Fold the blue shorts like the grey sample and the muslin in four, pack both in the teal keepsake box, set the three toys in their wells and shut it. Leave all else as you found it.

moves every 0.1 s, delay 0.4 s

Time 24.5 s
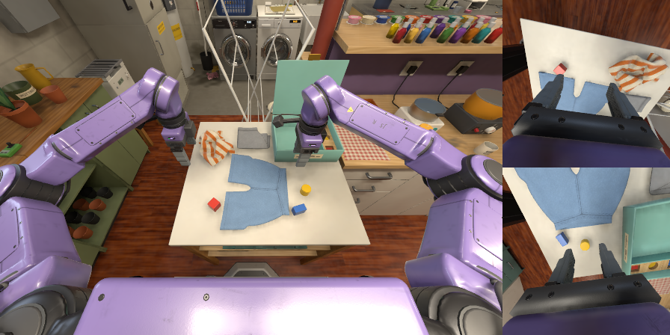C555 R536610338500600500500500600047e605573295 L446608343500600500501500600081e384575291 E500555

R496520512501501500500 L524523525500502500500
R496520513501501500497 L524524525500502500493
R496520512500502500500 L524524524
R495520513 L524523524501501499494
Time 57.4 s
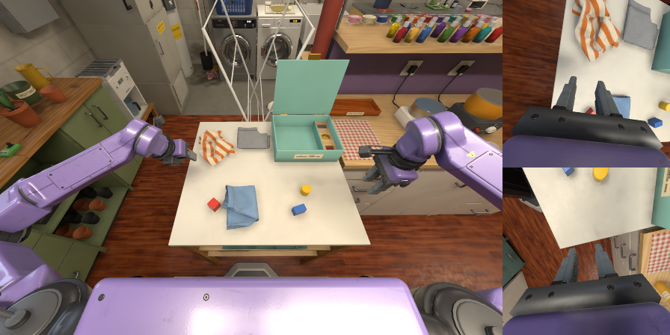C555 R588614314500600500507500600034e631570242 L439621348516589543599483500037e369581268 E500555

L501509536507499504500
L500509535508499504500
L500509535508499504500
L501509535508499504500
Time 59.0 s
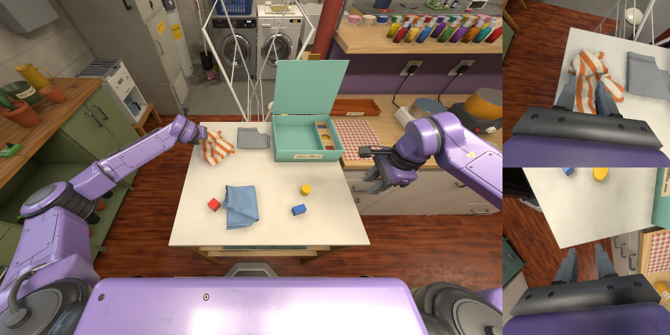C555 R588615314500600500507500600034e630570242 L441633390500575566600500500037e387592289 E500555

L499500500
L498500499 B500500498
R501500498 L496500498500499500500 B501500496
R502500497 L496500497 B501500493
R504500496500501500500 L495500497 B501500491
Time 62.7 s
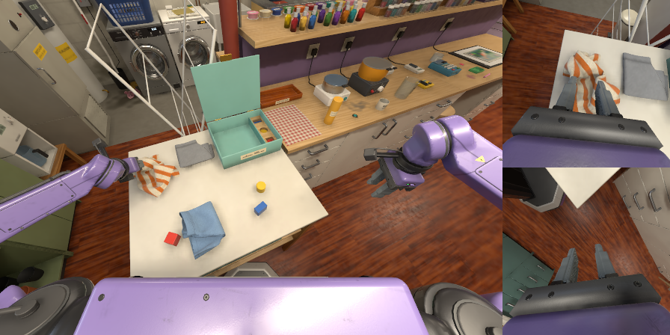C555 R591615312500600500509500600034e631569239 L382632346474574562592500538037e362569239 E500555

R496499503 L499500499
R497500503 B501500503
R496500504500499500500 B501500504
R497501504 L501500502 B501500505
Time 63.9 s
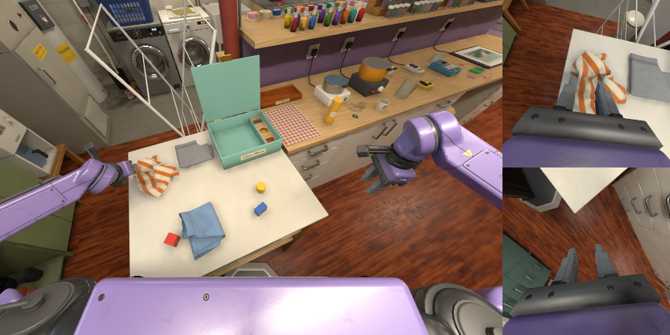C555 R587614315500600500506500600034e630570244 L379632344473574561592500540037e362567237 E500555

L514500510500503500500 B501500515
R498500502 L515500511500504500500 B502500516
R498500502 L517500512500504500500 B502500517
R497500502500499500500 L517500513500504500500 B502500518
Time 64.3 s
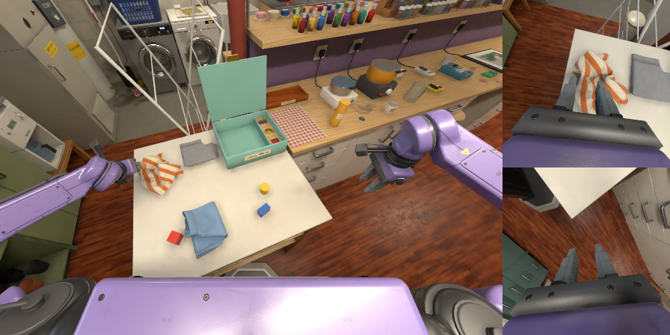C555 R587614316500600500505500600034e630570246 L383632346475574562593500537037e362569239 E500555

L519500513500504500500 B502500519
R498500501 L520499513501504500500 B502500519
R498500501 L521500513500504500500 B502500520
R498500502 L522500514500505500500 B502500521
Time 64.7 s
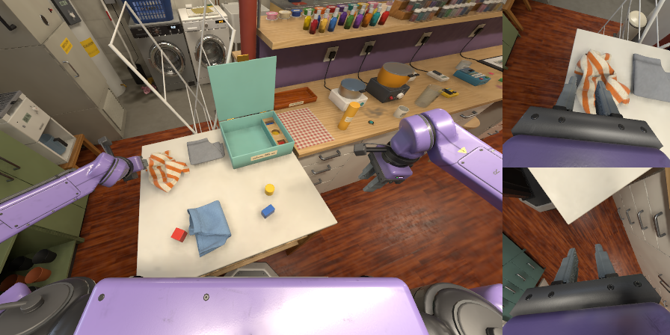C555 R586615317500600500505500600034e630570246 L388633350477574563594500534037e362571243 E500555

L523500515500505500500 B502500522
R498500502500499500500 L524500515500505500500 B502500523
L526500515500505500500 B502500523
L527500514500506500500 B502500524
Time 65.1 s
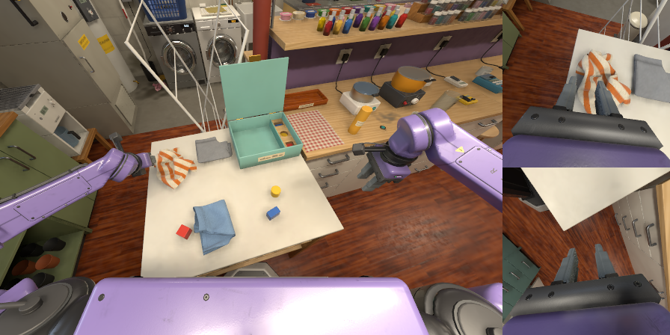C555 R585615317500600500504500600034e630571249 L395632355481574564596500529037e363576249 E500555

R499500501 L528499515501506500500 B502500524
L528500515500506500500 B502500525
L530500514500506500500e510514522 B502500525
L531500514500506500500e510514521 B502500525
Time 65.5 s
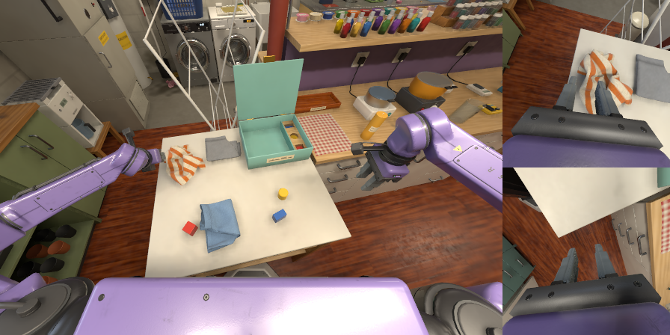C555 R585615318500600500503500600034e630571249 L404633360484574565597500523037e365580256 E500555

R499499500 L531500514500506500500e511514521 B503500525
L532500514500506500500 B503500525
R499500501 L532500514500506500500 B502500525
L533500513500507500500 B502500525
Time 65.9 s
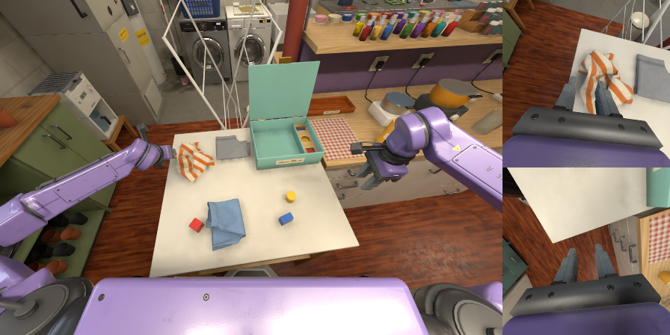C555 R584615318500600500503500600034e630571250 L414633365489574566599501516037e368584263 E500555

L533499511501507500500 B503500526
L533499510501507500500 B503500526
L533500511500506500500 B502500525
L534500510500506499500 B502500525
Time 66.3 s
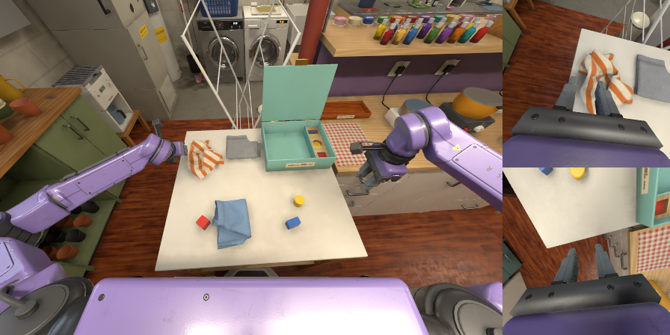C555 R584614318500600500503500600034e630571248 L423633369493575566600501510037e371587270 E500555

L534499509500506499500 B502500525
L534499508500506500500e516509517 B502500524
R501499499 L533499508500506500500 B502500524
L533500508500506500500 B503500523
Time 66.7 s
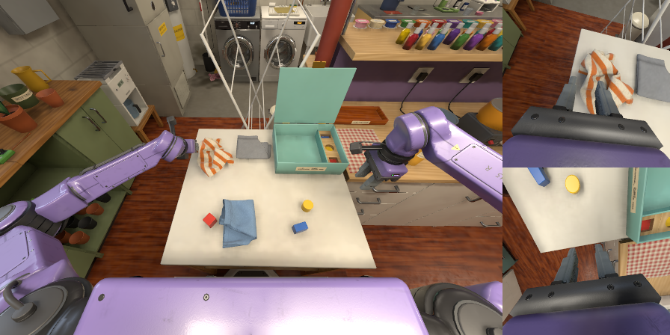C555 R584615318500600500503500600034e630571249 L435633373498574567600501501037e376590277 E500555

R501500499 L533500507500506500500 B503500523
L532500506500506500500 B502500522
R501500499 L532500505500506500500 B502500522
L530500504501506500500 B502500521
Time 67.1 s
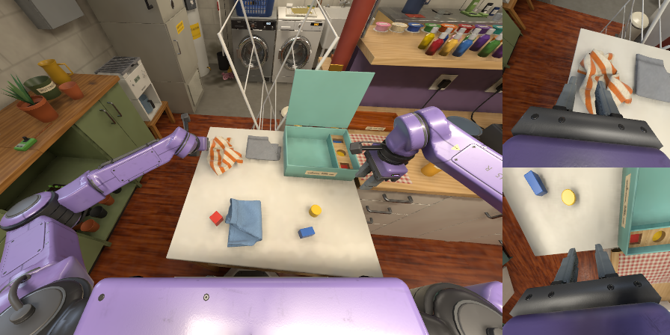C555 R584614318500600500503500600034e630571250 L448632377504574567600500494037e383593285 E500555

R501499498 L530499504501506500500 B502500520
R501500499 L529500504500506500500 B501500519
R502500498500501500500 L529500503500505500500 B502500518
L527500502500505500500e516505510 B502500518
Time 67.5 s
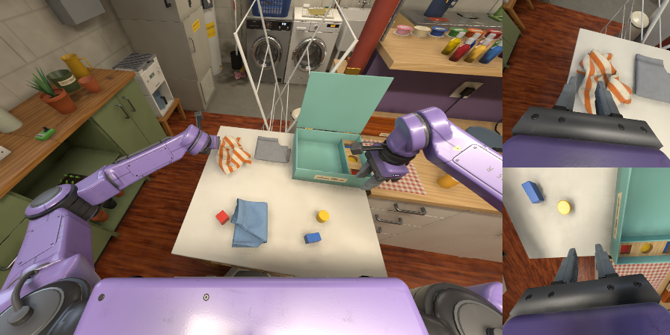C555 R585614318500600500503500600034e630571249 L459633379509575566599500486037e389594290 E500555

R502500498 L526499502500505500500e516505509 B502500517
L524499502500505499500 B501500516
R502500498 L524500501500504499500 B501500514
R502500497500501500500 L523500500500504500500 B501500513
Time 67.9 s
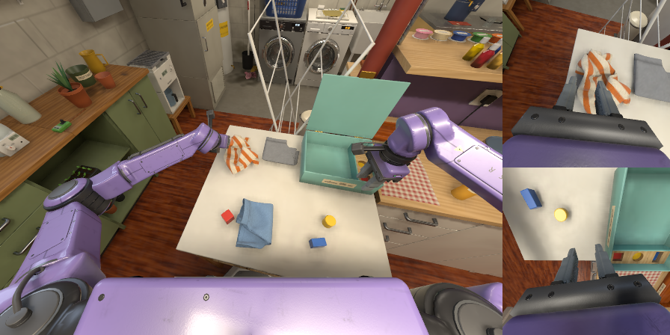C555 R585614317500600500503500600034e630571248 L468633380513574566598501481037e393594294 E500555

R502500497 L522500500500504500500 B501500512
R502500498 L519500500 B501500511
R502500499 L517500500500503500500 B501500510
R502500499 L515499500500503500500 B501500509
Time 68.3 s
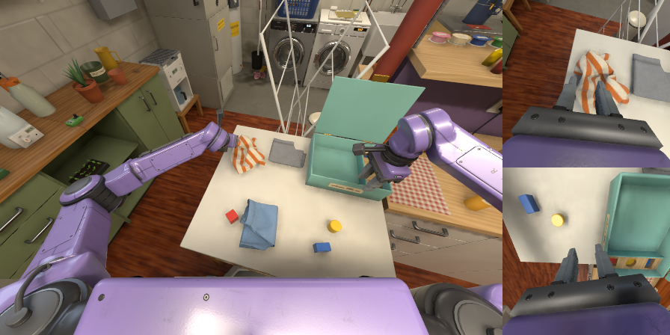C555 R586615317500600500504500600034e630570247 L476633381517574565597500475037e399596297 E500555

R502500498500501500500 L514499500500503500500 B501500508
R502500498 L513500500 B501500507
R502499497 L512500500500502500500 B500500505
R503499498500501500500 L510500500 B500500504
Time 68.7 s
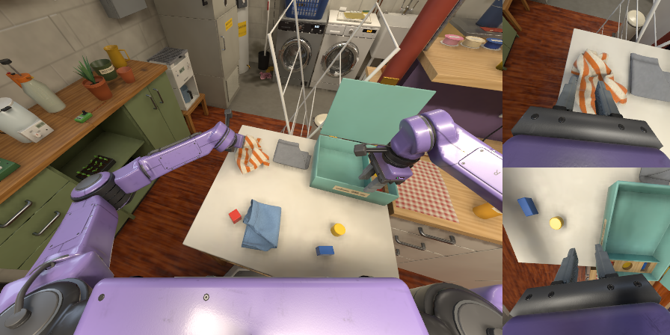C555 R586615316500600500505500600034e630570246 L484633381519574564596500471037e403596299 E500555

R503499497 L509500499500502500500
R502500497 L507500499
R502500498 L505500500
R502500498500501500500
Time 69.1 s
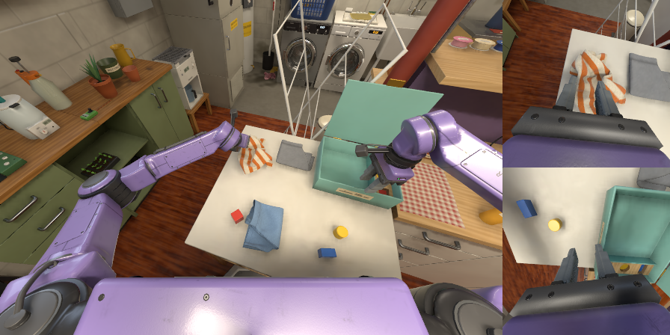C555 R587615315500600500505500600034e630570244 L488633381521574563595500469037e406596301 E500555

R502500498 L503500500500501500500
hold
hold
hold
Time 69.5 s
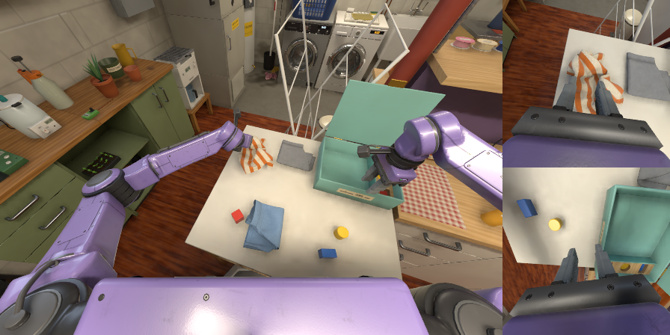C555 R588615315500600500506500600034e631570243 L491633381522575563594500467037e408596302 E500555

R499500501
R495500504501503501500 L499501501499501500500
R491500507501506502500 L497503503
R488500511502509503500 L496504504498502501500
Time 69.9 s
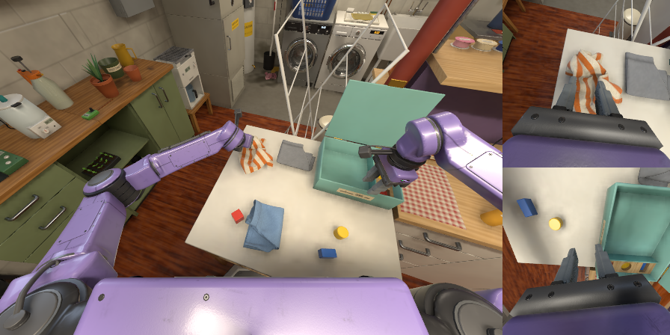C555 R588615314500600500507500600034e631570242 L491633381522575563594500466037e408596302 E500555

R486501513502509504500 L495505504498502501497
R485501514502509504500 L496504504498502501500
R484502515502509504500 L496504504498501501500
R483502516503509503500 L496504504498502501500
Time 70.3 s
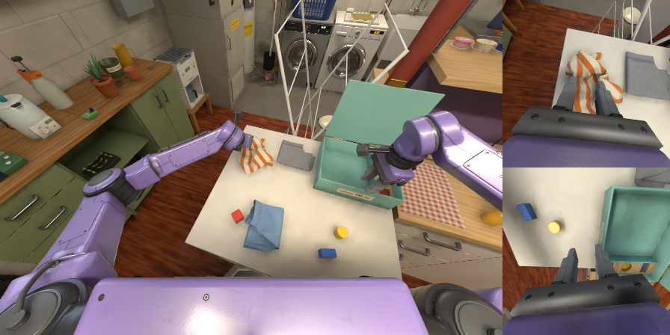C555 R586615316498600501513499599034e630570245 L491633382523575562594500465037e408596302 E500555

R483502517503509503500 L496504504498502501500
R483503518503510504500 L496505505498502501500
R482503519502510504500 L496504505498502501500
R481503520502509504500 L497504504498502501500
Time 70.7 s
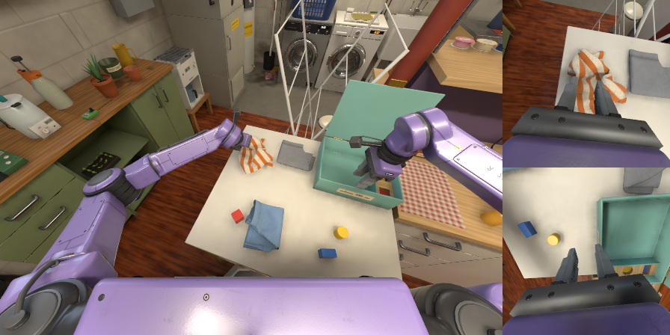C555 R581615321494600504523498597034e630571250 L489635383523577559593501463034e408595302 E500555

R481503522502509503500 L496504504498502501500
R481504522503509503500 L496505504
R480504523503509503500 L496505504498501501500
R479504523503509504500 L496505504498502501500
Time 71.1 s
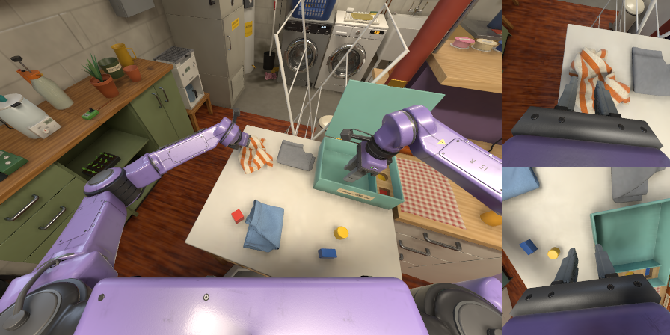C555 R576616327491599507534497594034e629572254 L488636384524579557592501461034e409595302 E500555

R479504524503509504500 L496504504498502501500
R479505524502509504500 L496504504498502501500
R479505525502509504500 L496504505498502501497
R478505525502510504500e488510523 L496504504498502501497
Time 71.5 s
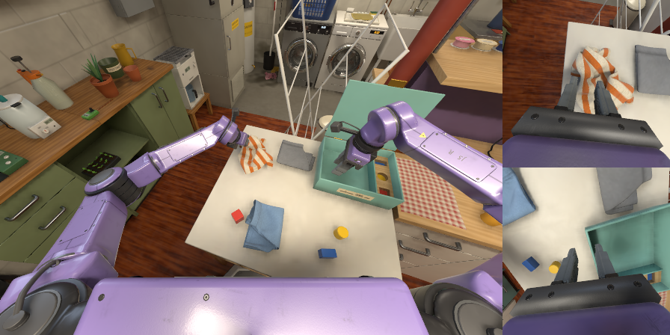C555 R568618336488599511545495589034e626573264 L487638386524580554591501459034e409595303 E500555

R478506525503510503497 L495504504498502501500
R477506526503509503500 L496504504498502501500
R477506527503509504500 L496504504
R476506528504509505500 L496505504498502501500
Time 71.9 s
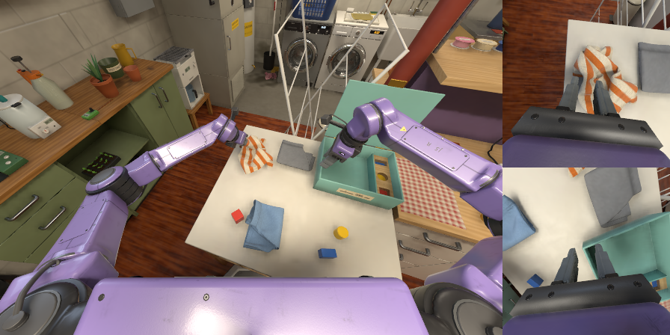C555 R561619344485598515555496584034e622575272 L485640388524582552590501457031e410595303 E500555

R476508529505510505500 L496505504
R475510530506510506500 L496505504497502501500
R474511532507510506500 L496504504
R473513534507510506500 L496504504497502501500
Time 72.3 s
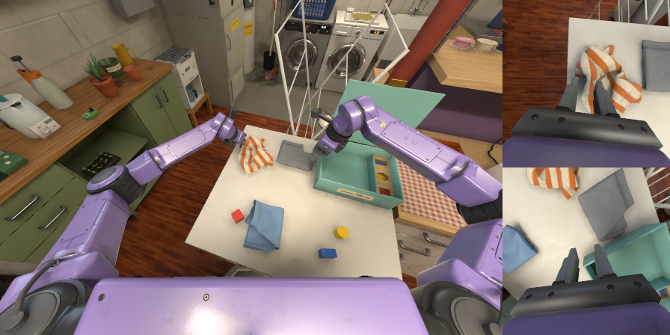C555 R553621354483597519564496577031e617578280 L484641389524583550589501455031e410595303 E500555

R473515536507510506500 L496504504
R472517538507510506500e475518520 L496504504498502501500
R471519539507510506500e472522519 L496504504498502501500
R470520540507510507500e470520519 L496504504498502501500
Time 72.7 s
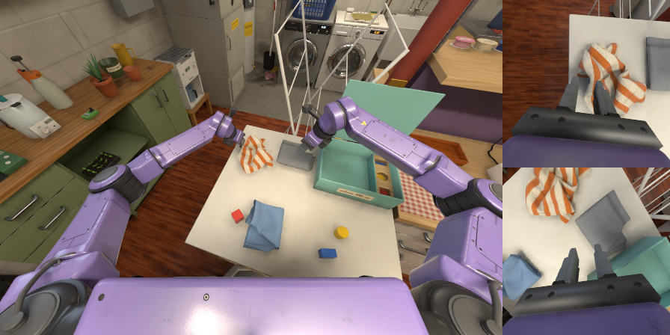C555 R544625364479594528573495568031e611582287 L483643390524585547588501453031e412594304 E500555

R470521541506510507500e467519519 L496504504498502501500
R470522542507510506500e464518519 L496504505498502501500
R469523543507510506500 L496504504498502501497
R468524544507510506500 L496504504
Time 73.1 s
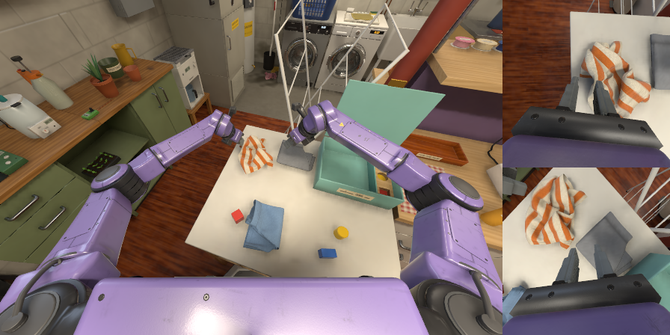C555 R534632378477590538581496559031e602589294 L481644392525586544587500451031e413594304 E500555

R469522542507509506500 L496504504498501501500
R479515529505506504500
R489508515 L499501501499501500500
hold
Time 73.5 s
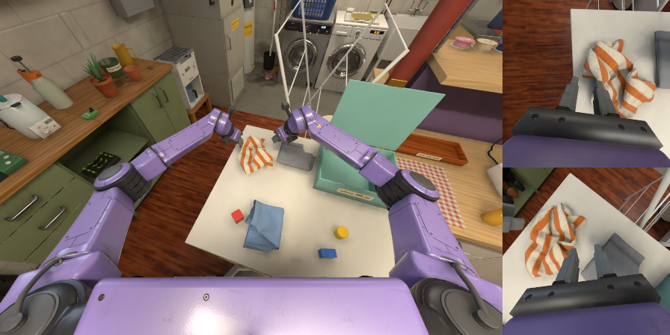C555 R525639391475586545587499550031e592593299 L480646393525588542586500449027e414594305 E500555

R500500500501501500500 L500500499
hold
R500500500
hold
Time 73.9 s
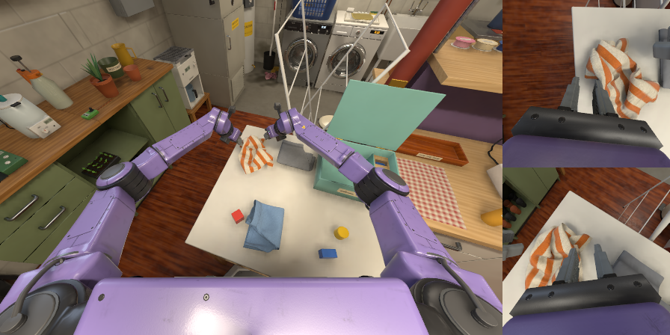C555 R518644400475582551590500544031e580597303 L480647394525588540585500448028e416593305 E500555

hold
hold
R498500507499500500500
R496502515498500499500
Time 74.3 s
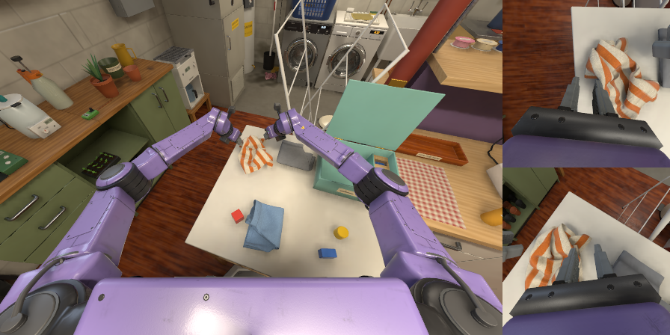C555 R518644400475582552590500543031e580597303 L479647394525588540585500448028e415594305 E500555

R494504520497500498500
R494507520497500498500
R495508517497500498500
R496510514497500499500
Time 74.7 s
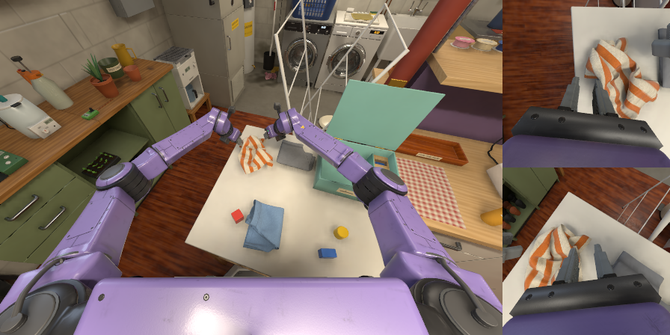C555 R518644402475583551590500543031e577596305 L479647394525588540585500448028e415594305 E500555

R496510510497500498500
R496512507497500499500
R497515504498500499500
R498518502
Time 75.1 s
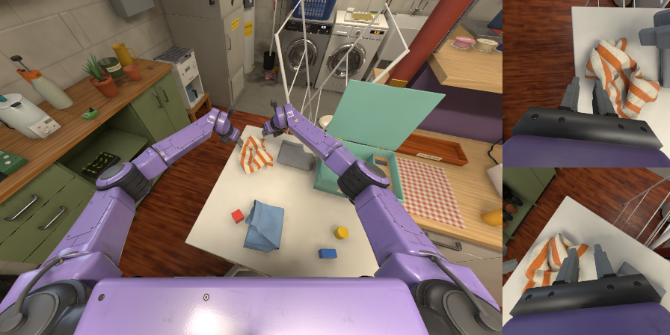C555 R516647408477585547590500543031e566593307 L479647394525588540585500448028e415594305 E500555

R498521501
R498521500
R499518500
R500515500
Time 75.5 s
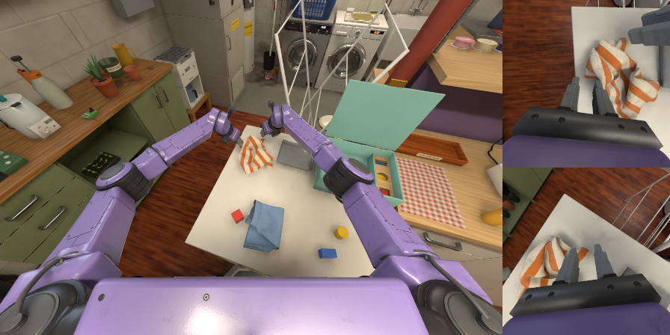C555 R515652410478587545590501543031e557592308 L479647394525588540585500448028e415594305 E500555

R500511500
R500508500
hold
hold
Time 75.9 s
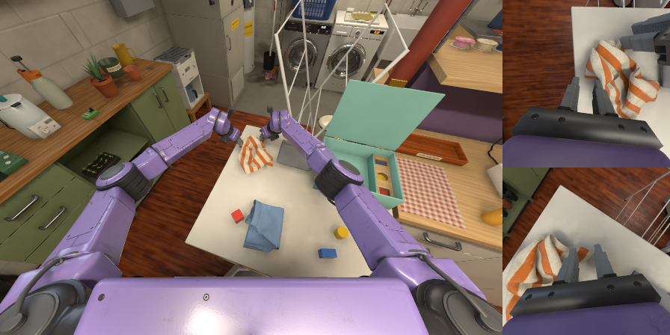C555 R514658410478587545590500543031e552594308 L479647394525588540585500448028e415594305 E500555

hold
hold
R500502499500500499495
hold
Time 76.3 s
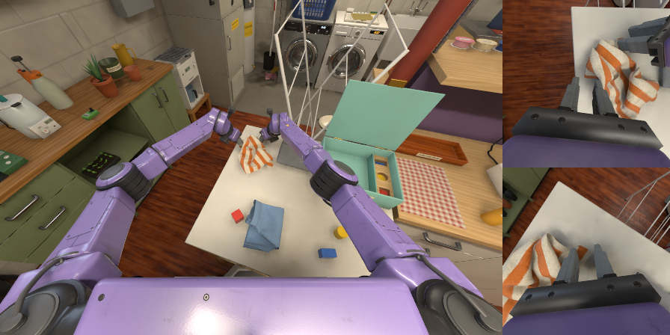C555 R514660411478587545590500543031e549593308 L479647394525588540585500448028e415594305 E500555

hold
R501502500
hold
R501502500499500500493
hold
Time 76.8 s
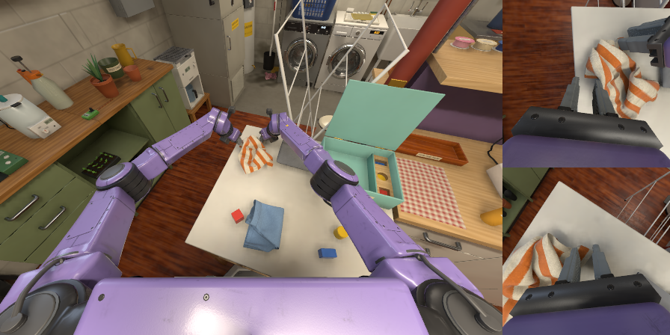C555 R514660411478587545590500543026e550594308 L479647394525588540585500448028e415594305 E500555

hold
hold
hold
R501502500500500500494
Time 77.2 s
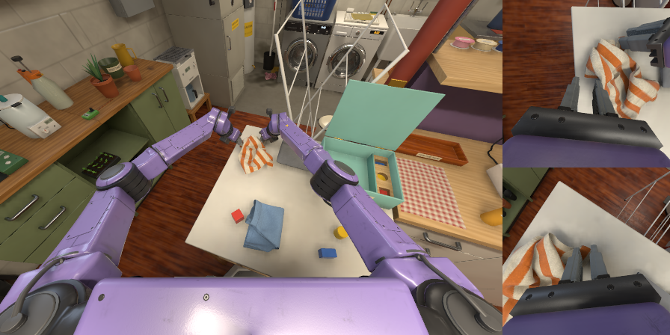C555 R514660411478587545590500543019e549593308 L479647394525588540585500448028e415594305 E500555

hold
hold
hold
hold
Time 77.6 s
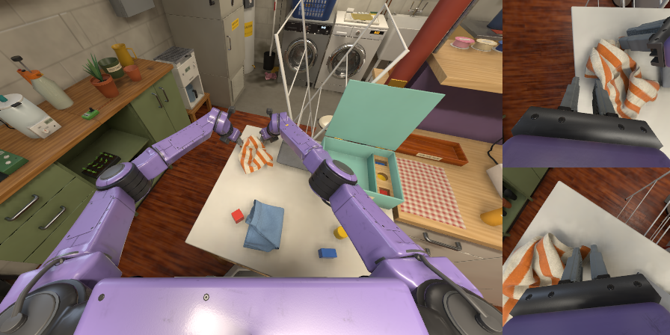C555 R514660411478587545590500543013e549593308 L479647394525588540585500448028e415594305 E500555

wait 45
R501502500500500500495
hold
hold
R501502500500501499504
hold
hold
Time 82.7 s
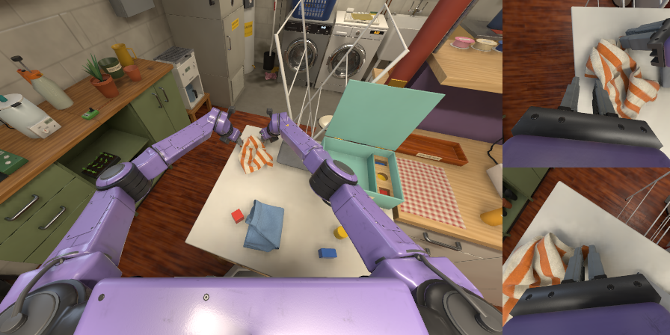C555 R514660411478587545590501544013e549593308 L479647394525588540585500448028e415594305 E500555

R501502500500500500508
hold
hold
hold
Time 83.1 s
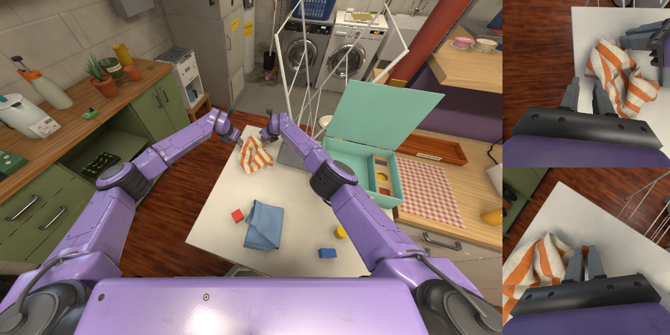C555 R514660411479587545590500543007e549593308 L479647394525588540585500448028e415594305 E500555

hold
hold
hold
hold
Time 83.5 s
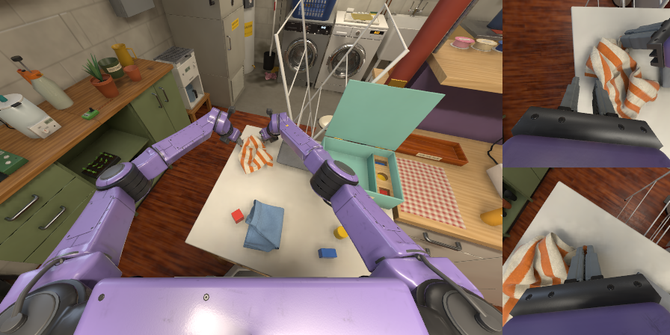C555 R514660411478587545590500543007e550594308 L479647394525588540585500448028e415594305 E500555

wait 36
R501502500500500500495
hold
hold
hold
hold
hold
hold
hold
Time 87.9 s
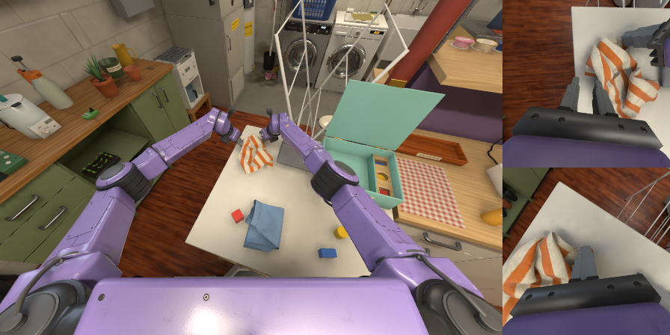C555 R514660411478586545590500543000e550594308 L479647394525588540585500448028e415594305 E500555

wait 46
R505502497498500499500
R509502495497500498500
R512502493496500498500
R513503492495500498500
R514503491495500498500
R514503491495500497500
R513503492495500497500
R513503492495500498500
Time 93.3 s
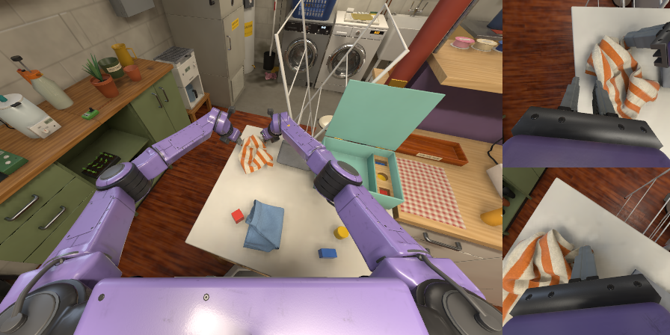C555 R516660409479588543590500543000e553594308 L479647394525588540585500448028e415594305 E500555

R513503492495500498500
R513502492495500498512
R510499494
R505494496498500499527
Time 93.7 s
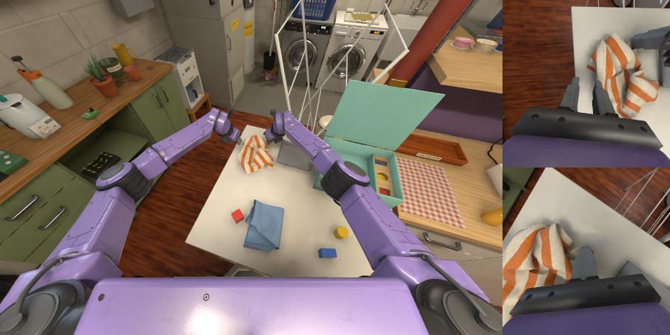C555 R520660407481590539590500543000e558594308 L479647394525588540585500448028e415594305 E500555

R502488498
R500483498
R500487498
hold
